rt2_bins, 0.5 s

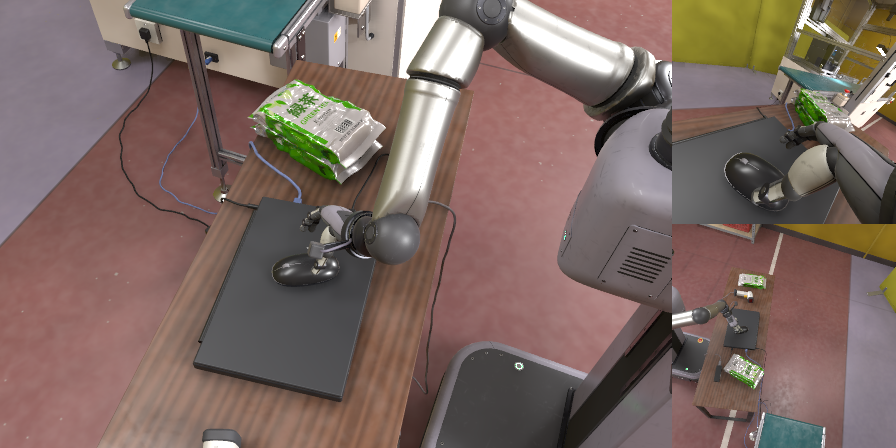R 466 91 90, 41 20 -89, 53 -85 6, 66, tips 13 1 106, 20 80 106, 5 81 106, -8 34 53. Camera 217 588 858, 24 -57 -79, -92 -39 0

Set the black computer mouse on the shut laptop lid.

0 93 106 168 129 128 128 27 128 128 128 128 128 128 128 128 128 128 128 128
